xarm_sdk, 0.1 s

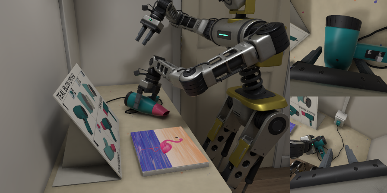R 421 -249 1118, 60 6 -80, 50 -81 32, 40. L 449 -85 835, 34 2 -94, -72 -64 -28, 102. Base. Camera 630 991 1248, -16 -93 -32, -98 19 -4
right.set_servo_cartesian([421.1, -248.6, 1117.6, 158.2, -31.0, 43.4])
right.set_gripper_position(310)
left.set_servo_cartesian([449.3, -85.4, 834.9, -163.7, -11.9, -52.1])
left.set_gripper_position(786)
base.move(0.0, 0.0, 0.0)

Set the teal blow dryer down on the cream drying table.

right.set_servo_cartesian([420.7, -248.8, 1118.0, 158.2, -31.0, 43.4])
left.set_servo_cartesian([430.0, -85.0, 876.2, -163.9, -11.0, -52.5])
base.move(0.0, 0.1, 0.0)
